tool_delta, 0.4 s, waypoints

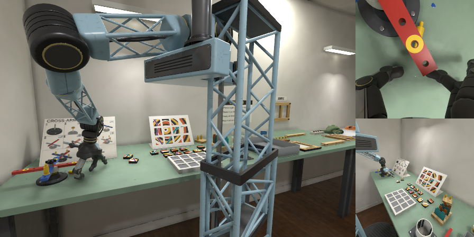R -472 386 793, -20 98 7, 12 -4 99, 48, tips 0 -37 158, 30 124 157, 0 34 160, -30 125 157. Base. Camera 392, 0 12 99, 100 0 0

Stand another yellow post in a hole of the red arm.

R527503509500499501483t500510499i500500500m500491500r500500501 B500500500
